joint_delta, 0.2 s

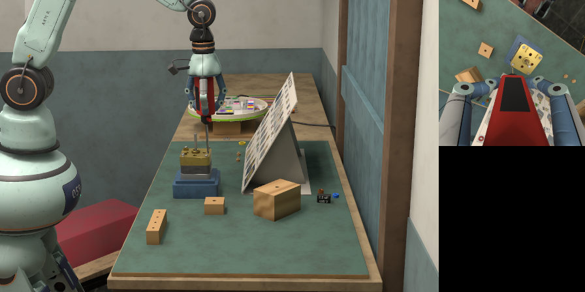R joints -3 14 105 0 55 -86, 457 27 262, 2 0 -100, 1 100 0, 37, tips 0 -27 145, 24 17 145, -21 11 145. Torso joints 306. Base. Camera 614 -1718 693, -7 95 -29, 100 6 -2

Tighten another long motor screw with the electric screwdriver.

R493495489498521538485t500540473i454471457m544474456 B500500500
